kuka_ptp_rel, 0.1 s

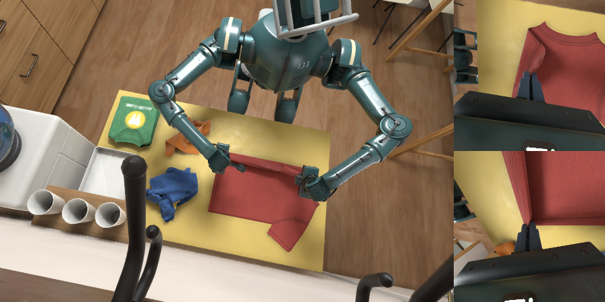R joints 89 36 -96 92 -71 97 -34, 412 -162 807, -40 1 -91, 91 0 -40, 4. L joints 106 27 -115 80 123 -95 -43, 451 163 848, -41 5 -91, 91 3 -41, 3. Torso joints 261. Base. Camera 735 -144 1796, -33 0 -94, -17 98 6

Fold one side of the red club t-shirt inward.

R: PTP_REL {A1 -0.40, A2 -0.81, A3 -0.08, A4 -1.98, A5 0.51, A6 0.71, A7 -1.07}
R: GRIP(2.6)
L: PTP_REL {A1 -1.87, A2 -1.80, A3 0.21, A4 -4.89, A5 0.26, A6 -1.39, A7 -2.34}
L: GRIP(2.8)
